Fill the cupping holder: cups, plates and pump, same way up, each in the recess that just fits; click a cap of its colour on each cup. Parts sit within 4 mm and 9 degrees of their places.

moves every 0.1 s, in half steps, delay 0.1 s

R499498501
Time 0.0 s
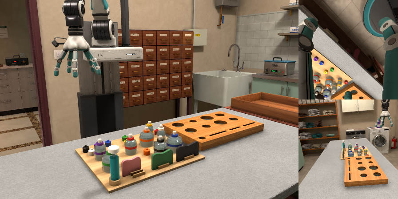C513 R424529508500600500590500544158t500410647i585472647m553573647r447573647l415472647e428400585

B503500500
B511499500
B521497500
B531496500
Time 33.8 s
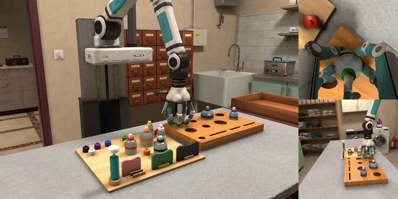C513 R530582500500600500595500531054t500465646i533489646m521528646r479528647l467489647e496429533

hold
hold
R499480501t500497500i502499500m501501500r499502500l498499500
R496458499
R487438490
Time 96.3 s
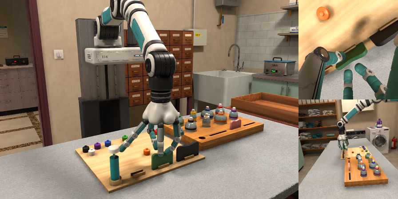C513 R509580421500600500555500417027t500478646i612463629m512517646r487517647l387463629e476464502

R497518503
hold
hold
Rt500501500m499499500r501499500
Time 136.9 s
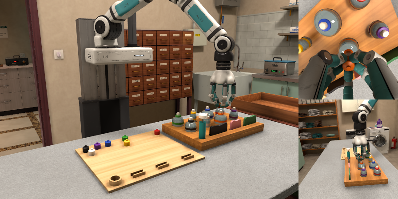C513 R577566507500600500554500416019t500483647i516495647m511514647r490514646l484495646e510436545

R497520500503500500500
R497516500
R497516500
R497516500499500499500
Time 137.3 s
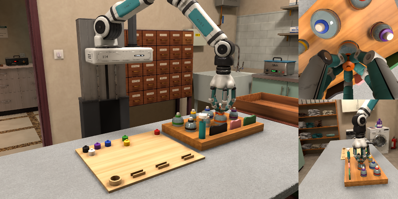C513 R577571507500600501554501416019t500483647i516495647m511514647r490514646l484495646e512439544

R496520501i488504493m491489492l511503495
R496524501
R496524501m492490494l512504494
hold
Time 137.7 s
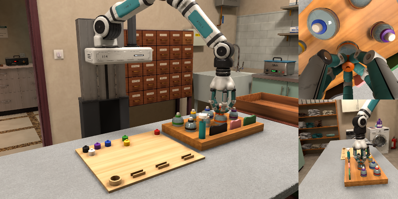C513 R578572506501600501554500416018t500483646i516494646m510513646r490513646l484495646e512440543

hold
R494502503
R494484503
R496484501
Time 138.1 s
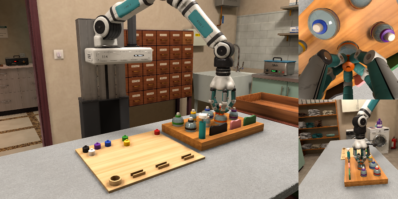C513 R577572507500600501554500416018t500483646i516495646m510514647r489514646l484495646e512440543

R496486501
hold
hold
R497482500
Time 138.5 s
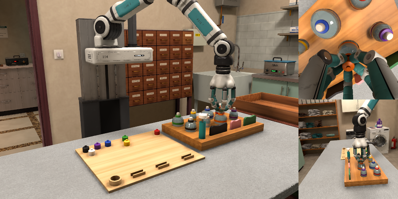C513 R577570507500600501554500416018t500483646i516495646m510514647r489514646l484495646e511438544

R497468500
R497476500
R497492503
hold
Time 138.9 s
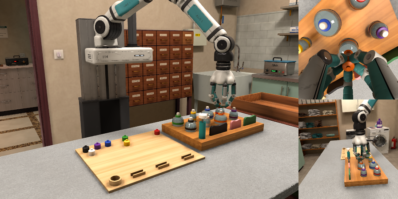C513 R577566507500600501554500416018t500483646i516495646m510514647r489514646l484495646e510436545

Rt500509496m492489493
hold
R497508500499500501500
R499518501
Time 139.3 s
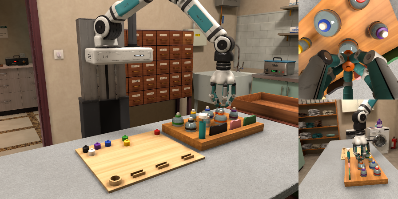C513 R577566507500600501554500416018t500483647i516495646m510514647r489514646l484495646e510436545

R500518503
R499516501499500499500
R497516500
R496518501
